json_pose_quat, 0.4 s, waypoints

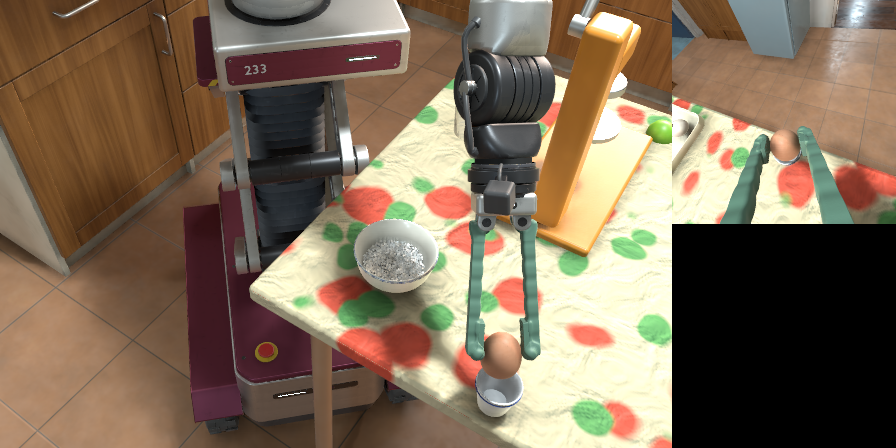R 672 152 115, 62 -8 -78, -22 -97 -7, 38. Camera 1018 -88 709, -67 12 -73, 18 98 0
{"arm": {"position": [0.672, 0.152, 0.115], "rotation": [0.002, 0.936, -0.116, 0.332], "gripper": 0.038}}

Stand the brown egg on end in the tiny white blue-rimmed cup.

{"arm": {"position": [0.678, 0.163, 0.112], "rotation": [0.026, 0.928, -0.081, 0.363], "gripper": 0.034}}
